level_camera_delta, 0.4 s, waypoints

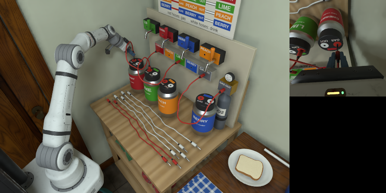R -142 687 1165, 50 82 29, -52 1 86, 14. Base. Camera 966, -6 67 74, 100 9 0

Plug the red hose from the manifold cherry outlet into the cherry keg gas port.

R500510500500500500486 B500500500
